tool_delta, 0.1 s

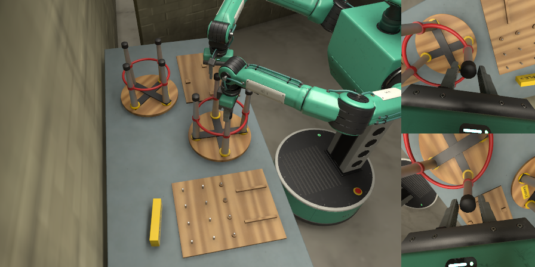R 69 911 1013, 1 100 0, -99 1 12, 39. L 104 911 806, 0 100 0, -36 0 -93, 39. Base. Camera 1172, 0 79 62, 100 0 0

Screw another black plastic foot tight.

R500500500500500450500 L500501500500500450500 B500500500
